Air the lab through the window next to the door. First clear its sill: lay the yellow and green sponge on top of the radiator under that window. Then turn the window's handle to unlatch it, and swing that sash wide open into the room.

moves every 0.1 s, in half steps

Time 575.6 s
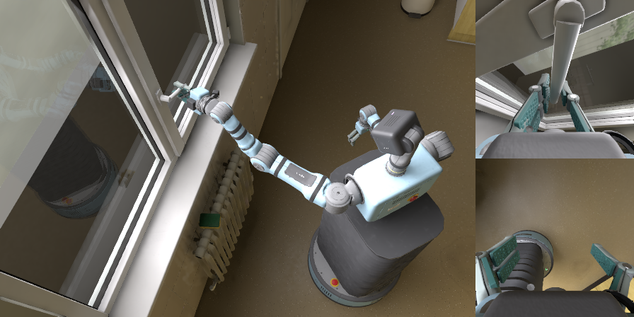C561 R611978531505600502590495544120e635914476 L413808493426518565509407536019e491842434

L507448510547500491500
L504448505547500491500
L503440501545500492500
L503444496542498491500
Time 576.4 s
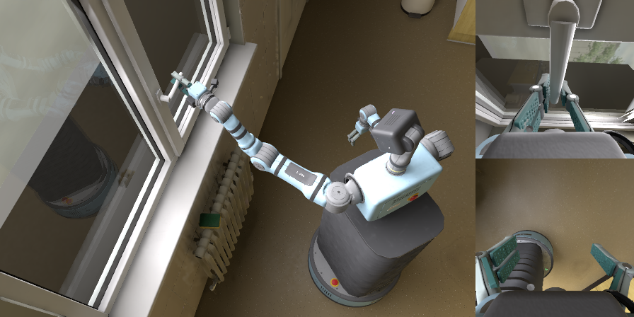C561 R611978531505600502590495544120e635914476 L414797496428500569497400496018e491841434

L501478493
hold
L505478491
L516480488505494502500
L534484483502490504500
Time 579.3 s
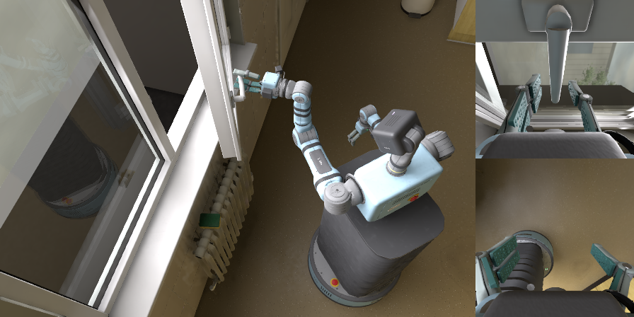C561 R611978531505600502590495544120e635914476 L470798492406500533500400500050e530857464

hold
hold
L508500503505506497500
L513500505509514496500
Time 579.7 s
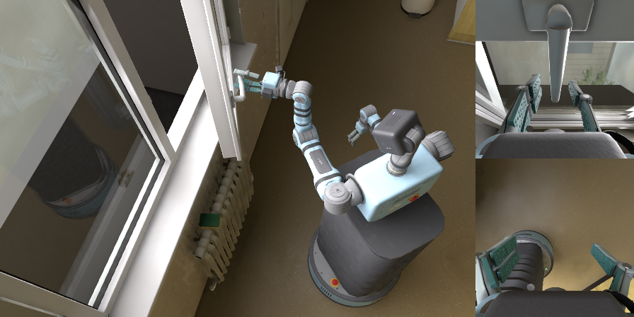C561 R612978531505600502590495544120e635914476 L471797492406500534499400498050e530857464

L522498505511522495500
L531496505513528494500
L538492504513534496500
L542488504514536497500
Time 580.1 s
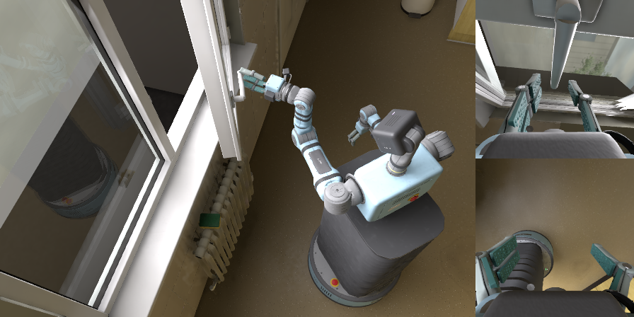C561 R612978531505600502590495544120e635914476 L477797493414499552495401490050e528857464

L542486500513536500500
L543482492511538504500
L536476483509536509500
L530470474507536514500
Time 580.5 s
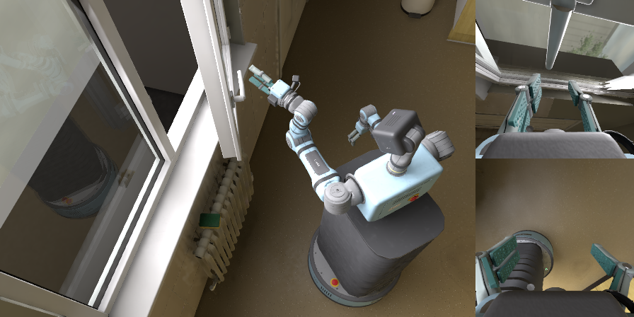C561 R612978531505600502590495544120e635914476 L486793492430492571494402483050e522857461

L520464459503534521500
L511460446502530526500
L498456428498526528500
L488452412494522529500
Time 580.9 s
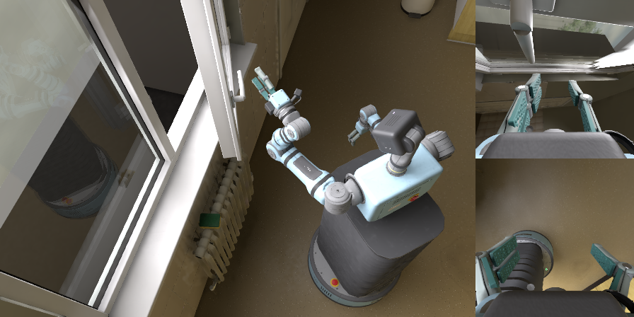C561 R612978531505600502590495544120e635914476 L489787483447482583504402481050e501852448

L479456401493518526500
L468460398493514521500
L458468400493510512500
L448472403495508507500
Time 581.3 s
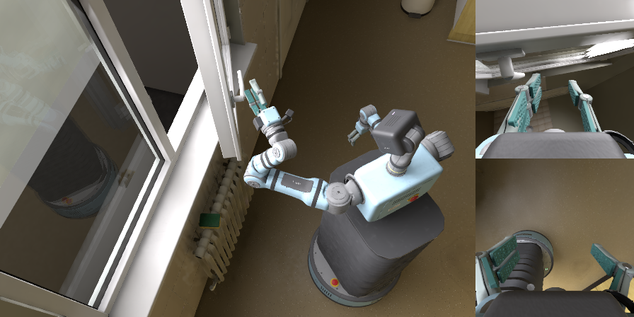C561 R611978531505600502590495544120e635914476 L483777461460479589519403486050e482844415

L435478412496508502500
L421484425498508496500
L408492443503508492500
L398498459506508490500
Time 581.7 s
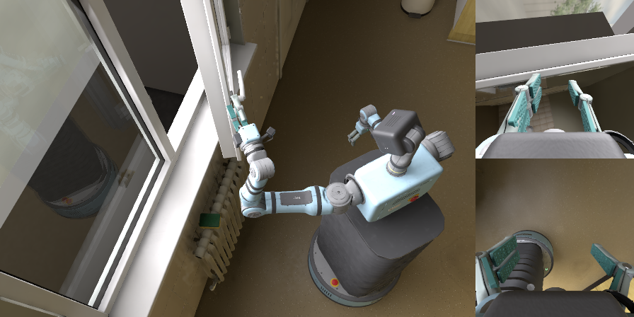C561 R612978531504600502590495544120e635914476 L467774446466481592517402486050e479844388

L391506477509506491500
L393512494512506492500
L405520520515508495500
L427524542515510495500
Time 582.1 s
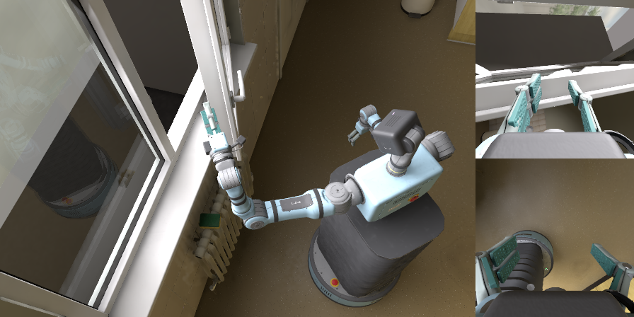C561 R611978531505600502590495544120e635914476 L446776444472476593510403478050e480847381

L458522551513510496500
L486516549508510498500
L499508530504506498500
L503502510
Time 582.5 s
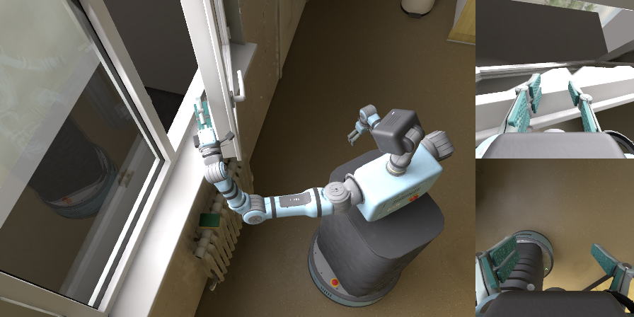C561 R611978531505600502590495544120e635914476 L440780452478470593506405470050e479850387

hold
L502500499
L501500502500502500500
L504504518502506499500
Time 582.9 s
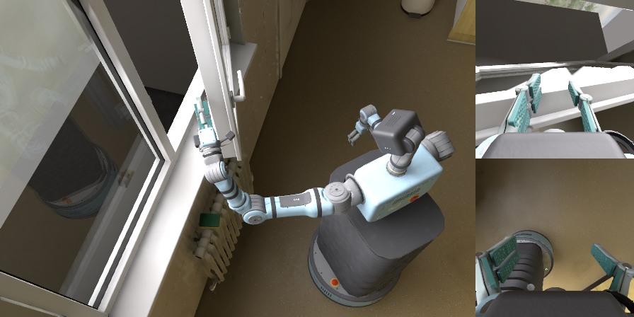C561 R612978531505600502590495544120e635914476 L441780452478470593506405470050e479850387

R500500500 L507506532504510500500
L509508536504510500500
L514506538504510500500
L527500538502510499500
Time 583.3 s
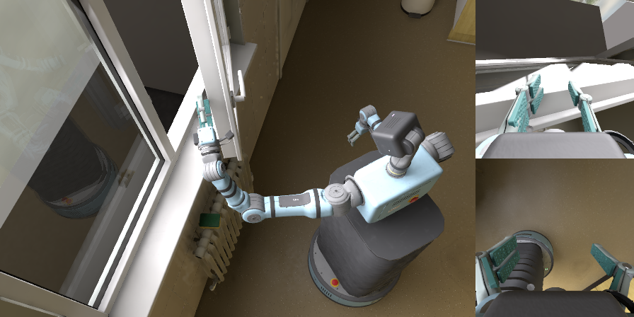C561 R611977530505600503590495544120e634914476 L441781456485467593503406467050e479851390

L544496536498510501500
L564492536496512500500
L577492531494516501500
L591494527495518503507
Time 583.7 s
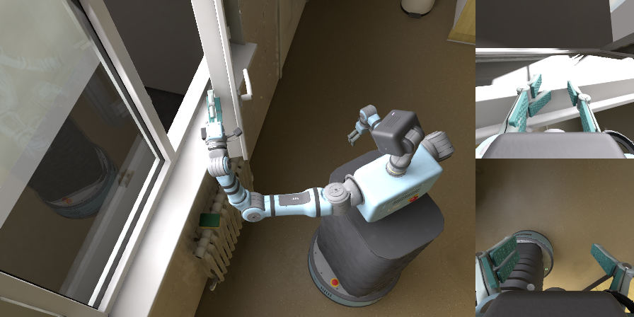C561 R612978531505600502590495543120e635914476 L452781460493471595501404471046e479851391

L597498522493520503500
L603502530490522503506
L607500537492524502500
L606502544495524503500
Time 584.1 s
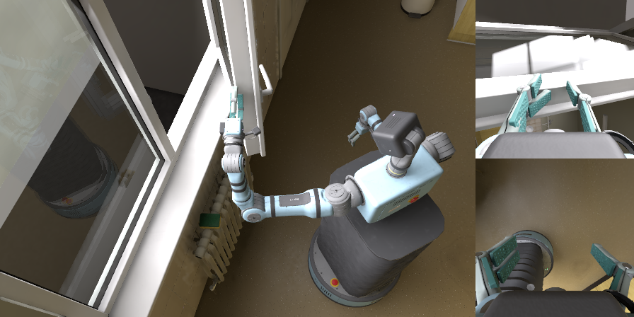C561 R611977530505600503590495544120e635914476 L472780462507474596498403474046e479852391

L604502549496524502500
L599504557496522502500
L597504562498522501500
L594506565500524500500
